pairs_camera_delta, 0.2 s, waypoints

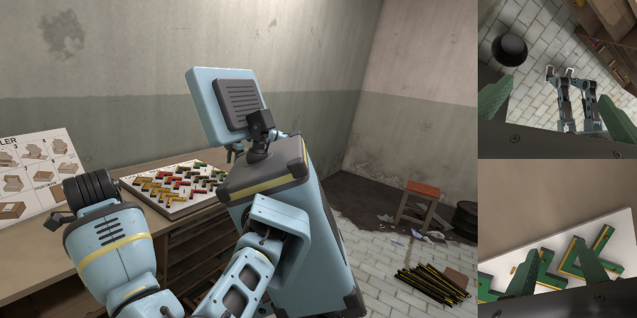R -36 22 1506, -12 93 34, 64 33 -70, 47. L -267 228 597, -6 82 57, 21 -55 81, 110. Base. Camera 1486, 11 -94 -34

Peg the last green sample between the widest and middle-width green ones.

R: position x=+123 y=+7 z=+66 rotation rx=-1.7 ry=+14.7 rz=+4.5 | L: position x=+0 y=+0 z=+0 rotation rx=-0.1 ry=-0.2 rz=-0.2 | base forward=+0 left=+1 turn_left=-0.1
